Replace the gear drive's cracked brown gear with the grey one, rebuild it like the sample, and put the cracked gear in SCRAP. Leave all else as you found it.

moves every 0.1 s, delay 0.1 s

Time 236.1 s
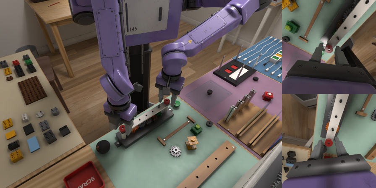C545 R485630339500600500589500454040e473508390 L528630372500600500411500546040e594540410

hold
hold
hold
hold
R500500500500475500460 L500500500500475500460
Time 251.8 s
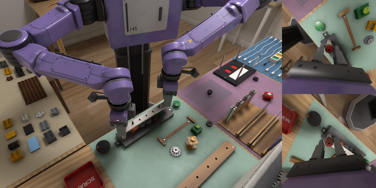C545 R485629339500600500529501596033e408565370 L527629373500600500471500404033e595541410

R500499500500583499500e500491499 L501500500499583500500e513528501
R500499500500583499500 L500500500500583500500
R500500500501583500500e502491499 L500500500500583500500e509526501
R500500500501583500500 L500500500500583500500
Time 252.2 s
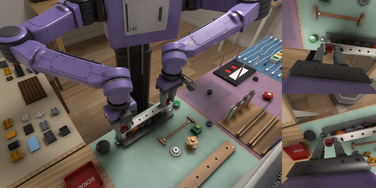C545 R485629339500600500593500537033e408562370 L527629373500600500407500463033e598549410

R500500500500583500500e502491499 L500500500500583500500e508526502
R500500500500570500500 L501500500500569500500
R500500501500546500500 L501500500500545500500
hold
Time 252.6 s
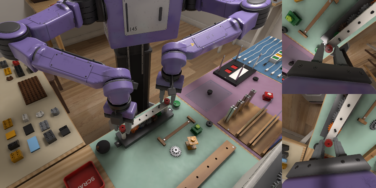C545 R485629339500600500592500461033e408559369 L528629373500600500408500539033e600556411

hold
hold
hold
hold
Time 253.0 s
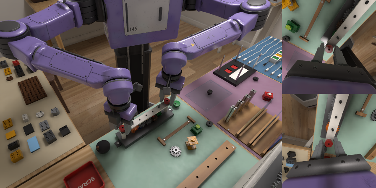C545 R485629339500600500589500454033e408559369 L528629372500600500411500545033e600556411

R500499500500475500467e498506501 L500500500500475500467e498495499
R500499500500450500500 L499500500500450500500
R501499499500430500500 L500500500500430500500e496481499
R501500499500421500500 L500500500500422500500
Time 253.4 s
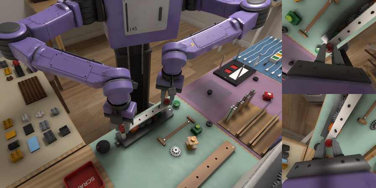C545 R485629340499600500600501492024e408560370 L528629373500600500400500507023e599553411

R501499499500418500500e498511501 L500500500500419500500e493476499
R501499499500417500500 L500500500500417500500
R501499499500417500500e499512502 L500500500500417500500e489475499
R501499499500417500500 L500500500500417500500
